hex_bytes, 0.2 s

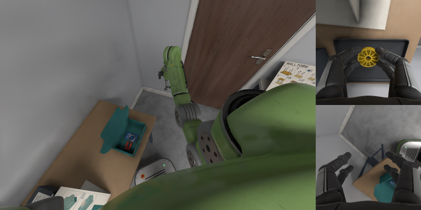R 52 587 555, -8 98 19, 40 21 -89, 80, tips 19 -48 147, 18 48 146, -18 48 146, -18 -48 146. L -667 799 -347, 5 100 -2, -33 0 -95, 31, tips 19 23 146, 18 -24 146, -18 -28 146, -18 28 146. Base. Camera 873, 0 85 53, 100 0 0

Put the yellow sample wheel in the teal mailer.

8008008008008008005DB80080080080080080080080080080080080078C5AF7047ED80297BDFF800800800800800800800800800800800800800800800
